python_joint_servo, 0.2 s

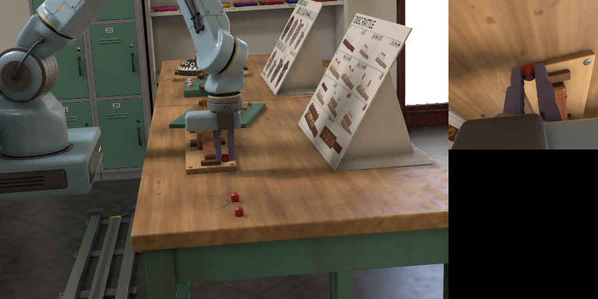R joints 9 40 -26 114 22 38 28, 471 -222 39, 0 0 -100, -100 9 -1, 13. Torso joints 505. Base. Camera 386 -1626 405, 5 97 -25, 100 -7 -6
arm.servo_j([0.154, 0.700, -0.461, 1.987, 0.383, 0.665, 0.496])
arm.gripper.move(0.013)
torso.move(0.505)
base.move(0.000, 0.000, 0.000)

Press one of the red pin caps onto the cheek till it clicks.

arm.servo_j([-0.004, 0.637, -0.585, 2.035, 0.389, 0.746, 0.734])
arm.gripper.move(0.000)
